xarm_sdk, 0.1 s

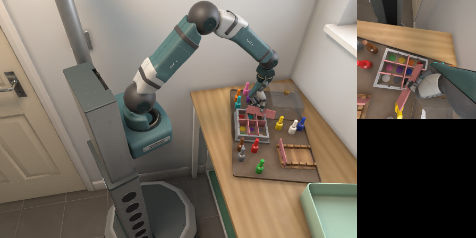R 577 -145 114, 25 -57 -79, -27 74 -62, 0, tips 37 52 118, 21 48 121, 5 41 64. Base. Camera -179 -677 908, 36 61 -71, 85 -52 -2
arm.set_servo_cartesian([576.9, -145.3, 114.1, -141.8, 1.8, -158.4])
arm.set_gripper_position(0)
arm.move_thumb(36.5, 51.6, 117.8)
arm.move_index(20.9, 48.3, 120.8)
arm.move_middle(5.4, 40.7, 63.6)
base.move(0.0, 0.0, 0.0)

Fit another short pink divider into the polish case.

arm.set_servo_cartesian([573.1, -115.5, 109.9, -142.4, 0.5, -148.9])
arm.move_thumb(29.8, 53.0, 118.0)
arm.move_index(21.1, 47.8, 120.6)
arm.move_middle(5.4, 40.7, 63.5)
